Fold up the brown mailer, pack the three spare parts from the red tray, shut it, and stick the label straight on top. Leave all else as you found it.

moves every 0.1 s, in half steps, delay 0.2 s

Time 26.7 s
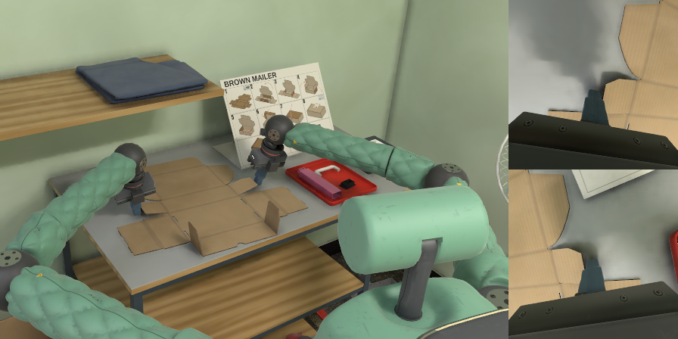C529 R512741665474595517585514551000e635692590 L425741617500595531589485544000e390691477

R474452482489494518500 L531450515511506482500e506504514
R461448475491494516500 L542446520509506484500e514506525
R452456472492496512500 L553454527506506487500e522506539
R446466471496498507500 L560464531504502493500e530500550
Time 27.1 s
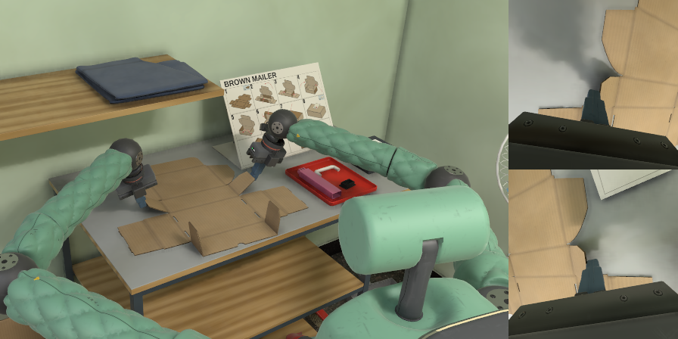C529 R507733661462592509580528553000e636694589 L430734619512592537588472539000e390691476

R441478467 L562478532e533498553
R436496462502500499500 L566496533499500502500e541502563
R442514463504502495500 L564516532496498507500e546504567
R450534470508504488500 L555536526494496513500e546506565
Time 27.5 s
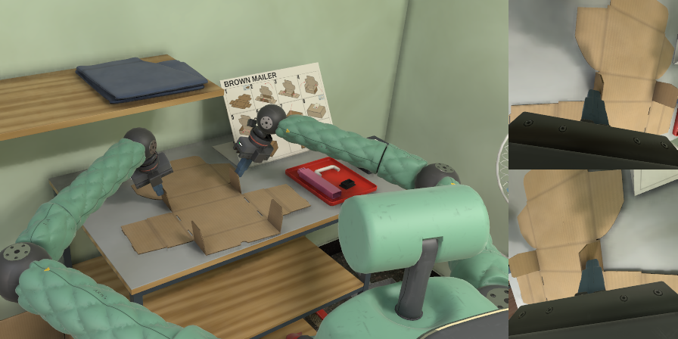C529 R494728655458591507578532553000e629693590 L442728626517591539587468538000e394690483

R461544477509506484500 L544544521491494518500e546502558
R476542483509506482500 L526542511491494518500
R492530492508504486500 L513530504494496515500
R519488507499500502500 L485488487500500500500
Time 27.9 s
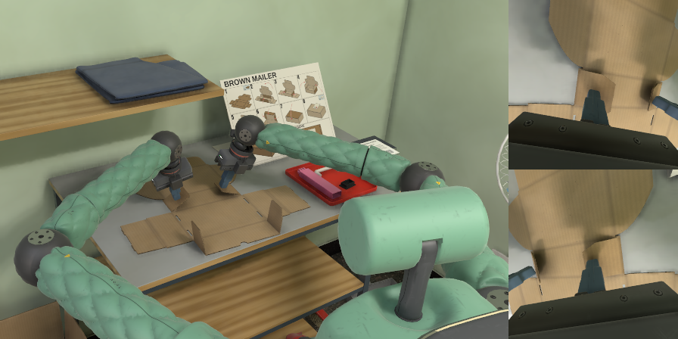C529 R484736649467594512583522552000e619692590 L452737632507594534588479542000e401689494

R544448521491494516500 L459446474508504486500
R573444537490492522500 L430442460512506478500
R587464537489494518500 L419464455510504478500e453526431
R585488492489498503500 L439486473506490479500e473522461
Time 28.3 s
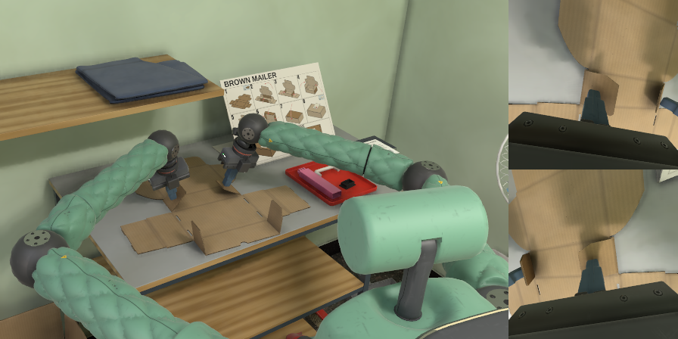C529 R489732652464593511581525553000e621691590 L447733629509593536588475541000e400689492

R571496437492502490500 L472498496499476481510
R551500406498504485500 L490502506495470480507
R528498400504504485500 L490498506495468480500
R490494400513504489500 L486498505497466481500
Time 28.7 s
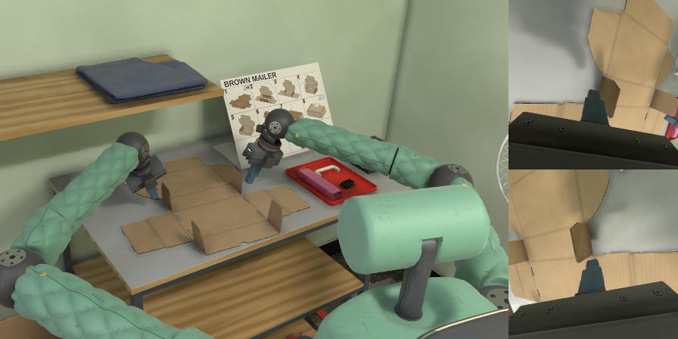C529 R504730649463593505580530552000e638693589 L437731625519590540581463546000e392692481

R460494406522504496500 L486498505497466482504
R446494410526504497500e465482505 L486500506495468482500
R442492409528504497500e453474506 L488500507495468480505
R444494410527504501500e451484505 L490498506497468481500e506510508
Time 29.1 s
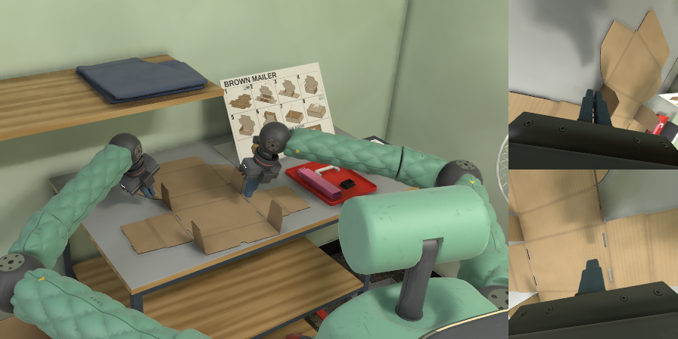C529 R502730627470594517584517552000e642689588 L433731626522588542558454567004e392694480

R447500406528504504500 L490500506497466481500
R453506408528504506500 L492494508497466482500
R455514409527504507500 L492500508495468482503
R453516406529504508500 L491498510495468480500
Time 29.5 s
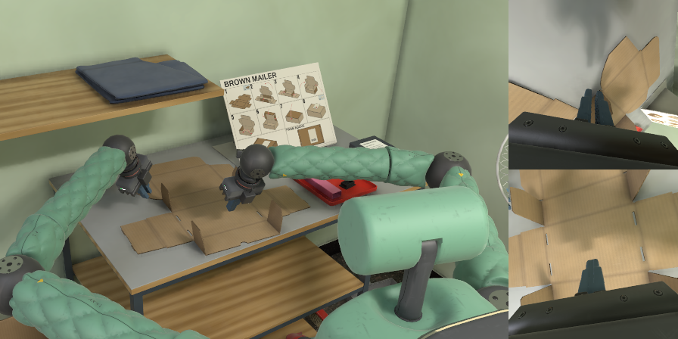C529 R490730607470588538586507551000e634684589 L431731628524586545533449580008e391695479

R455516409529504508500 L493498510495468480500
R462526413525504509500 L495498511497468482500
R472534422521504508500 L498498516497466482500e512508518
R488524455513502504500 L498498522495466480500e516506525
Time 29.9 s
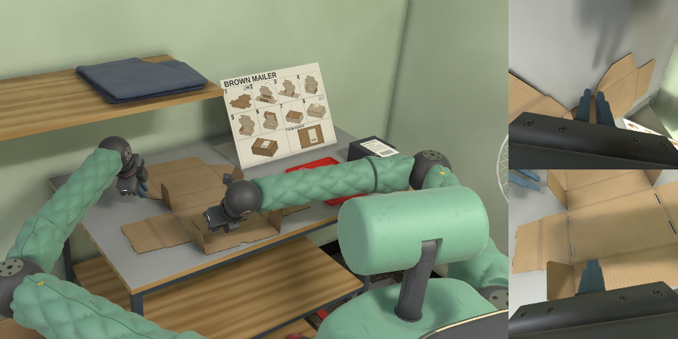C529 R480734588467576556587501549000e622683590 L428732630525584548505449586011e391696479

R497506482 L502496530495466480500e520504533
L507498529497468482500
L511496528497470482500
R502496499 L527498528496472484500
